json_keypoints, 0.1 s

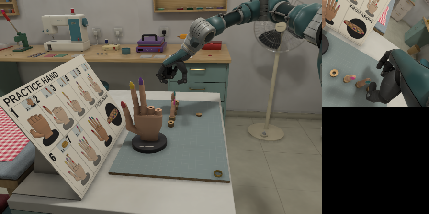R 521 -269 956, 0 7 -100, 100 -6 0, 22, tips 17 21 106, 17 72 107, 7 44 74, -10 40 66, -22 40 59. Base. Camera 417 657 1290, 15 -90 -42, -99 -15 -3
{"arm": {"points": [520.6, -276.5, 1075.5, 500.3, -267.4, 955.8, 541.9, -269.7, 955.8], "thumb": [17.1, 21.3, 106.2], "index": [16.6, 72.2, 107.2], "middle": [6.6, 43.6, 74.1], "ring": [-9.9, 39.9, 65.9], "little": [-21.5, 39.6, 59.3]}, "base": [0.0, 0.0, 0.000]}

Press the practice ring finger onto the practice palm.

{"arm": {"points": [520.0, -281.1, 1059.8, 499.4, -272.8, 940.1, 540.8, -273.2, 940.1], "thumb": [16.7, 20.6, 105.9], "index": [16.4, 72.0, 107.1], "middle": [6.6, 43.6, 74.2], "ring": [-10.0, 39.9, 66.1], "little": [-21.3, 39.5, 58.9]}}
